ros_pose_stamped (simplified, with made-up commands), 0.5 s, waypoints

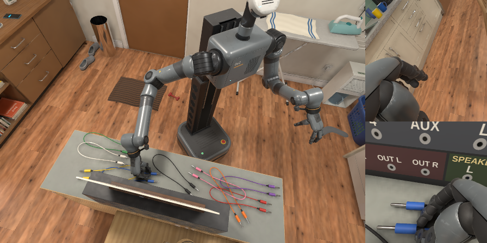R 263 -640 13, 32 45 -84, 65 -75 -16, 0, tips 18 35 123, 24 55 123, 6 44 68, -13 41 60. L 523 188 165, 0 0 -100, -100 0 0, 96, tips 17 13 122, 29 -106 123, 6 -107 125, -18 -107 121. Base. Camera 609 -681 1076, -43 30 -85, 50 86 5
right_pose: {position: {x: 0.2634, y: -0.6397, z: 0.0130}, orientation: {x: -0.905, y: -0.314, z: -0.232, w: 0.168}}
right_gripper: {position: 0.0000}
right_thumb: {thumb_x: 0.0178, thumb_y: 0.0352, thumb_z: 0.1228}
right_index: {index_x: 0.0242, index_y: 0.0546, index_z: 0.1233}
right_middle: {middle_x: 0.0056, middle_y: 0.0441, middle_z: 0.0678}
right_ring: {ring_x: -0.0133, ring_y: 0.0414, ring_z: 0.0601}
left_pose: {position: {x: 0.5231, y: 0.1884, z: 0.1646}, orientation: {x: 0.707, y: -0.707, z: 0.001, w: 0.000}}
left_gripper: {position: 0.0960}
left_thumb: {thumb_x: 0.0168, thumb_y: 0.0126, thumb_z: 0.1220}
left_index: {index_x: 0.0291, index_y: -0.1060, index_z: 0.1235}
left_middle: {middle_x: 0.0056, middle_y: -0.1069, middle_z: 0.1246}
left_ring: {ring_x: -0.0180, ring_y: -0.1070, ring_z: 0.1210}
base: {forward: 0.0000, left: 0.0000, turn_left: 0.000}

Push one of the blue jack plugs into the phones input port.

right_pose: {position: {x: 0.2643, y: -0.6397, z: 0.0147}, orientation: {x: -0.905, y: -0.313, z: -0.233, w: 0.168}}
right_gripper: {position: 0.0041}
right_thumb: {thumb_x: 0.0178, thumb_y: 0.0301, thumb_z: 0.1228}
right_index: {index_x: 0.0248, index_y: 0.0594, index_z: 0.1233}
right_middle: {middle_x: 0.0056, middle_y: 0.0442, middle_z: 0.0690}
right_ring: {ring_x: -0.0133, ring_y: 0.0411, ring_z: 0.0609}
left_pose: {position: {x: 0.5239, y: 0.1876, z: 0.1644}, orientation: {x: 0.707, y: -0.707, z: 0.000, w: 0.000}}
